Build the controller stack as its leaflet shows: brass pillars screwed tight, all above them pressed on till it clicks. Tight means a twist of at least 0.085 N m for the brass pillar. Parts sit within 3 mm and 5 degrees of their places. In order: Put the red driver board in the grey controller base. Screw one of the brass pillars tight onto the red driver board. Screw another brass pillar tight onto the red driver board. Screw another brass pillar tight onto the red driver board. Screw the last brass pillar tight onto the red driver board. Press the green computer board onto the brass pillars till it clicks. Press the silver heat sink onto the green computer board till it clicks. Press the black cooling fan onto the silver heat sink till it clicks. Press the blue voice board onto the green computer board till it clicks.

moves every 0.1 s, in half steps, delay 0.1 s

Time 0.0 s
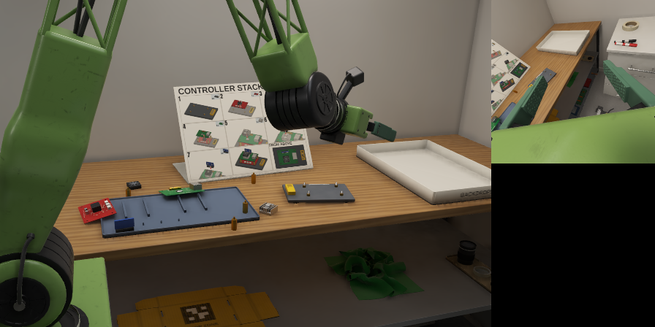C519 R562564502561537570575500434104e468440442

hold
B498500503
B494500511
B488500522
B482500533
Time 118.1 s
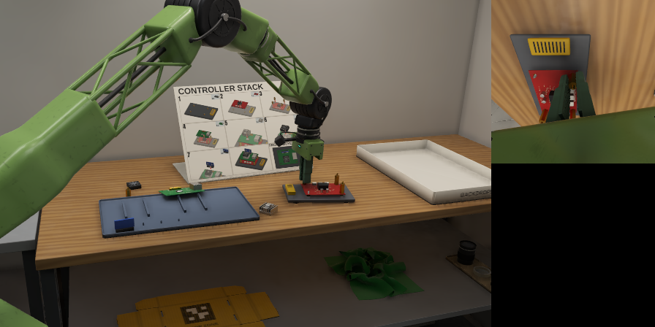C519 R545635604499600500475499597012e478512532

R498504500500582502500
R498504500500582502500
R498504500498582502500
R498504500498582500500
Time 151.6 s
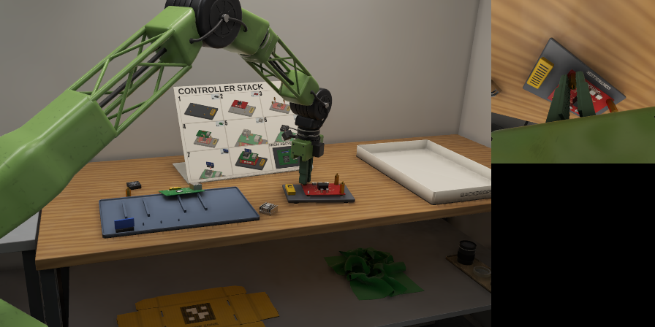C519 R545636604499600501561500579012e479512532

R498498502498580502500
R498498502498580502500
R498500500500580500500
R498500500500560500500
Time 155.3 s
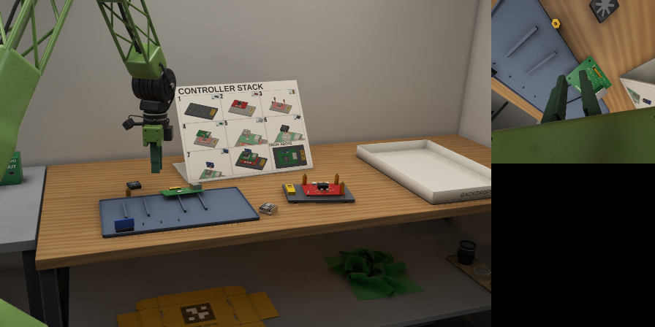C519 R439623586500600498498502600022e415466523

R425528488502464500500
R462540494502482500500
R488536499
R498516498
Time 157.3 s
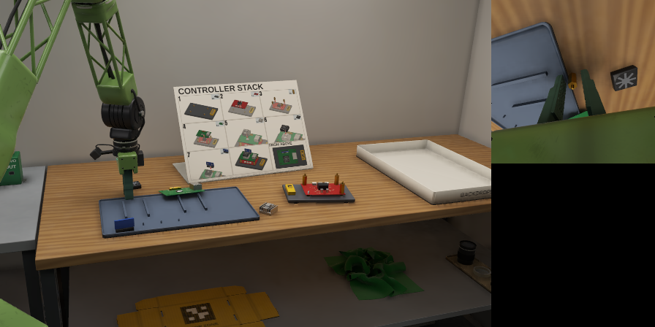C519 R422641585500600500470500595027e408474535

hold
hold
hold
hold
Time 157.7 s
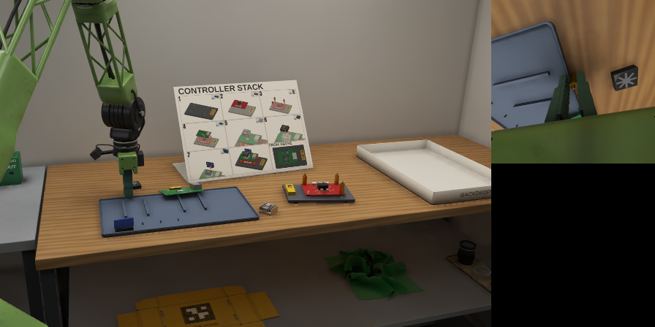C519 R422641585500600500470500596015e408474535

hold
hold
hold
hold
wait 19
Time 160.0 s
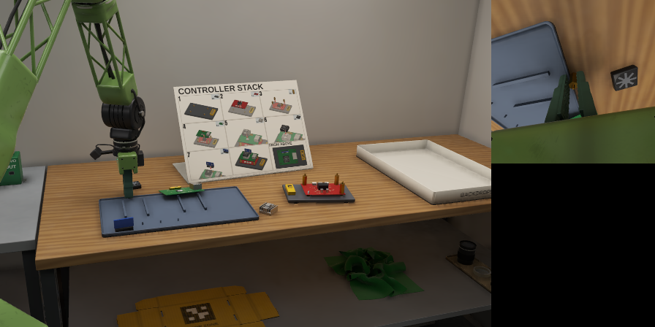C519 R422641585500600500470500596015e408474535

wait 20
R500496500
R502474500500498500500
R508450502500492500500
R533446501500474500500
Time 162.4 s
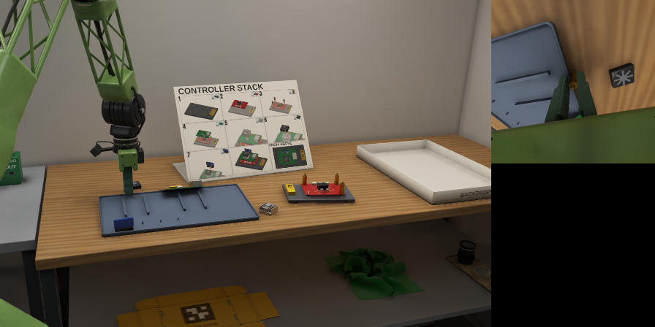C519 R422637585499600500470500595015e408473534

R561458501498454500500
R577476502496442501500
R579490503498438500500
R579498503498438500500
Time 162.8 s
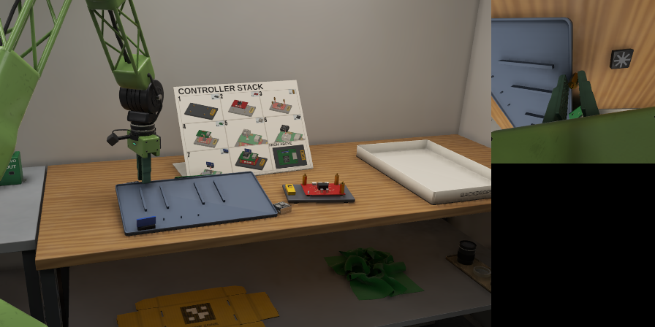C519 R435630585498600498439500580019e414469527

R580496501498438500500
R579500503498440502500
R577500502500440502500
R579498503500440502500
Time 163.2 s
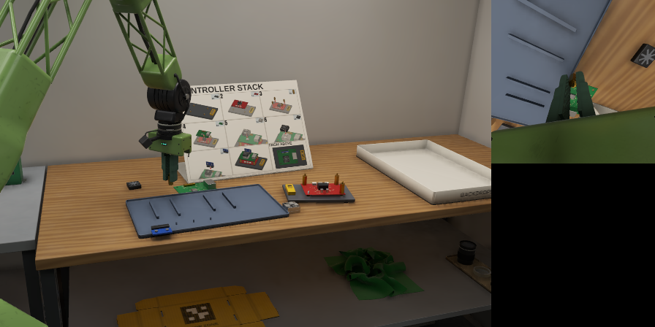C519 R453629586498600497410500544012e424472526

R579498503500440502500
R579498503502440502500
R577498502502440502500
R577498502502438502500
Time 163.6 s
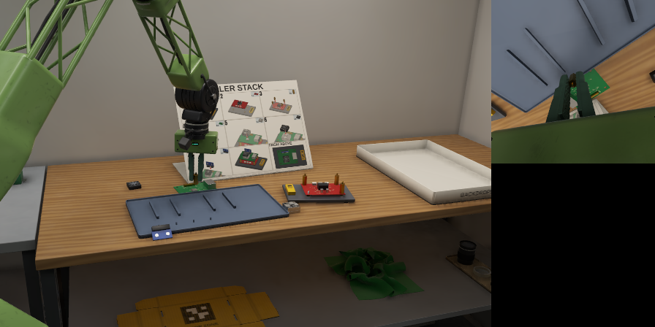C519 R471629586498600496400498499012e435475525

R579500503502438502500
R579498503502440502500
R577496504502438500500
R577498502502438500500
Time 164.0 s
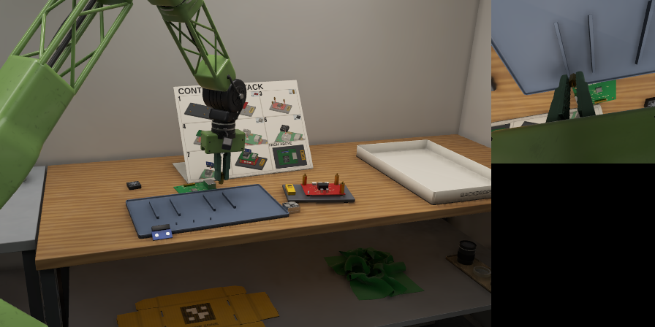C519 R488628587497600496412496453012e445479525

R577498502502438500500
R579498503502438502500
R579496503502438502500
R579500503504438501500
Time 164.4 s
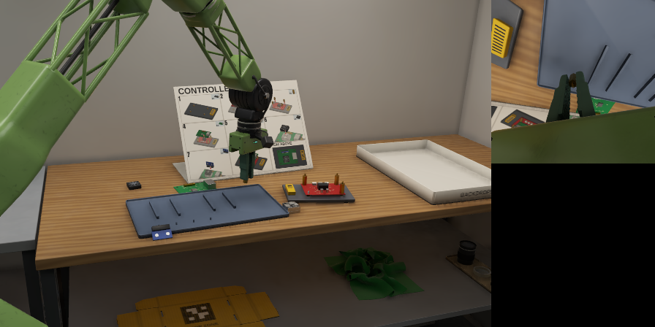C519 R505627587497600496444495417012e454484524

R577500502504436501500
R577496502502436500500
R579498504502436498500
R579500503504436499500
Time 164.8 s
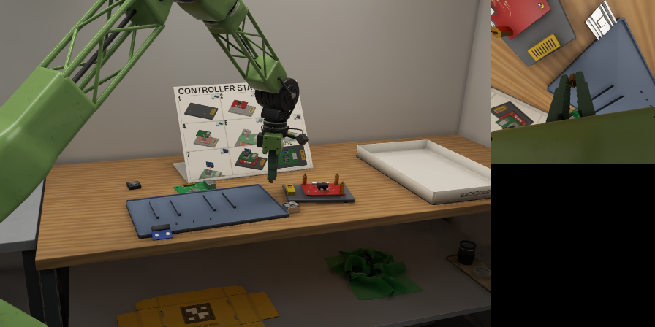C519 R523627588498600497489497401012e464490523

R579498503504438499500
R577500502502438498500
R573502503502440498500
R555512501502454498500
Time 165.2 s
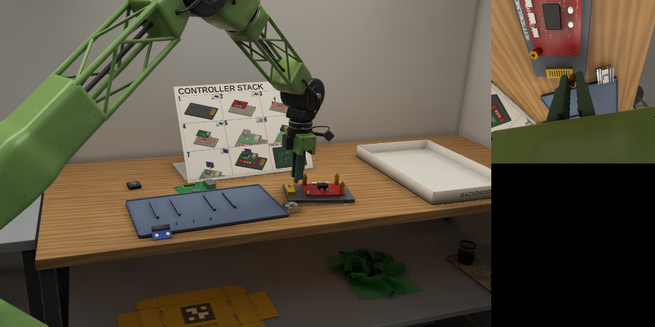C519 R540627588499600499537499407012e473497522

R535522501502472498500
R514514503500488498500
hold
R500500500500500500500
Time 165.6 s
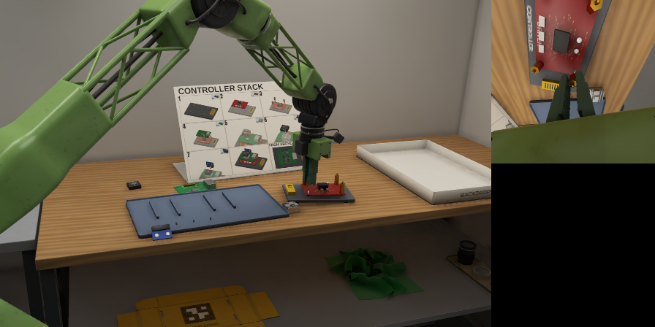C519 R547630589500600499553499415012e478502522

hold
hold
hold
R499504496502500498500
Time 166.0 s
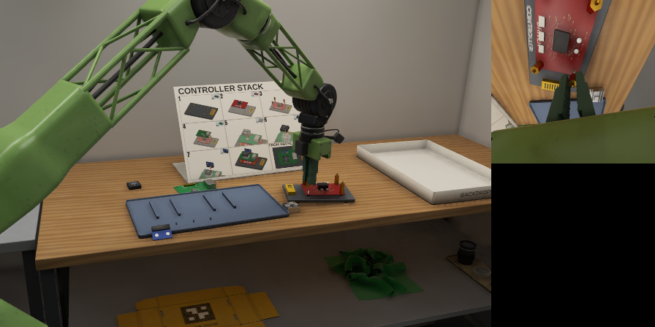C519 R547630588500600499553499415012e478502522

R497508493
R499510496502500498500
R500516498
R500514498
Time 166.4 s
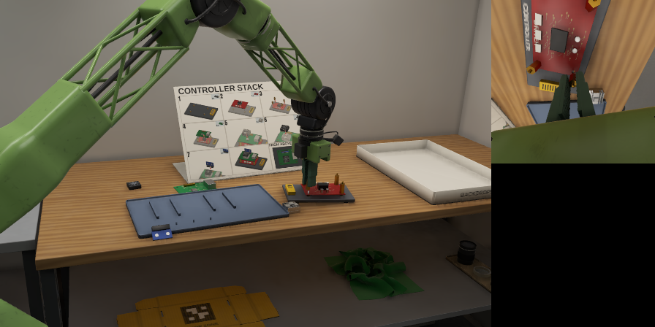C519 R546632588501600501553500415012e478501522

R500510500
R500514500
R500516500
R500518500
hold
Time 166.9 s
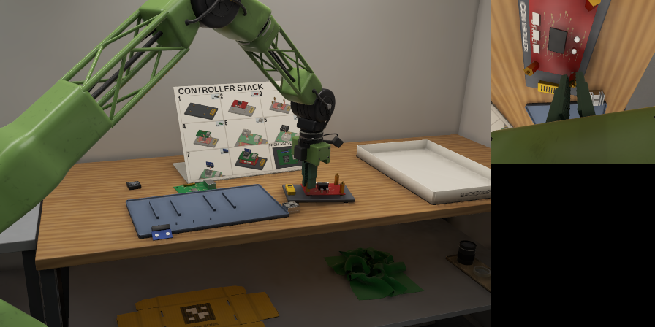C519 R546633587502600501553500415012e478502522

hold
R500506500
R500494500
R500484500
R500478500
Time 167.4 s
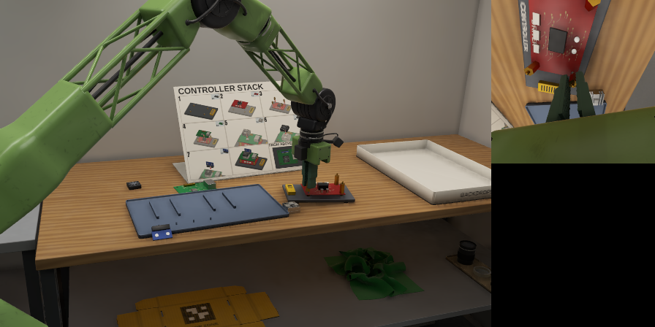C519 R546632587501600501553500415012e478502522

R500486500
hold
hold
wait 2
R500512502
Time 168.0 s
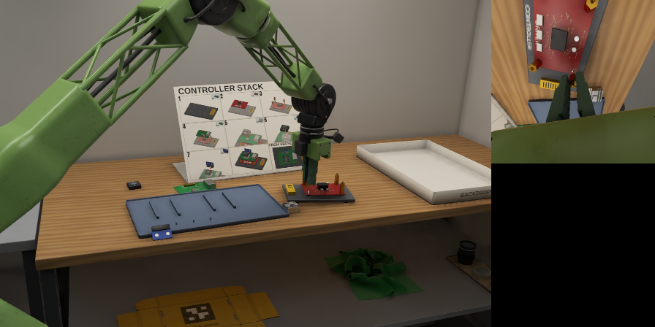C519 R546630587501600501553500415012e478500521

R500522502502500498500
R500522502
R500512500
R500512500502500500500
